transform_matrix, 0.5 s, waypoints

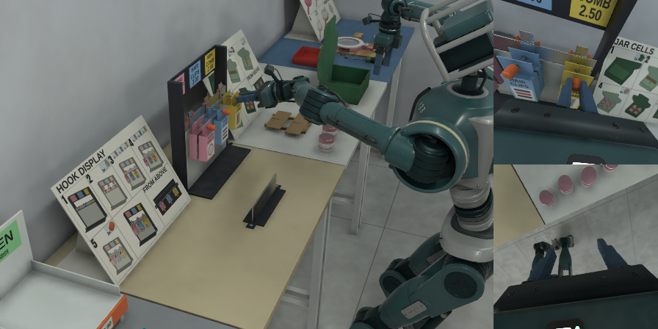R 362 -314 306, 6 0 -100, 0 -100 0, 79. L 716 -15 222, 93 17 -33, 18 -98 1, 15. Base. Camera -234 1511 1056, 44 -73 -52, -85 -52 1
right matrix: 0.998 0.004 0.058 0.362 0.004 -1.000 0.004 -0.314 0.058 -0.003 -0.998 0.306; gripper: 0.079
left matrix: 0.323 0.178 0.930 0.716 0.064 -0.984 0.167 -0.015 0.944 0.005 -0.329 0.222; gripper: 0.015
base: 0.000 0.000 0.000

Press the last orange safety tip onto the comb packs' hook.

right matrix: 0.998 0.004 0.056 0.364 0.004 -1.000 0.004 -0.314 0.056 -0.004 -0.998 0.305
left matrix: 0.318 0.172 0.932 0.715 0.057 -0.985 0.162 -0.014 0.946 0.002 -0.323 0.221; gripper: 0.036
